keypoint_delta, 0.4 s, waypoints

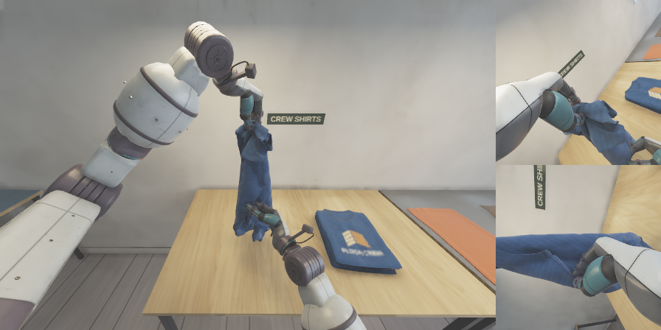R 10 434 477, -87 -27 42, 30 40 87, 0, tips 21 52 151, 31 68 154, 6 67 152. L 12 150 542, 8 98 15, -50 17 -85, 3, tips 23 -49 151, 30 -73 154, 6 -73 153. Base. Head 0 28. Camera 770, 0 47 88, 100 0 0

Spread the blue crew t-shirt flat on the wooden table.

R512488505492517493492515494t503519492i498483493m500497499 L494500500502499504497501497t501480492i500515495m501505498 B500500500 E500500
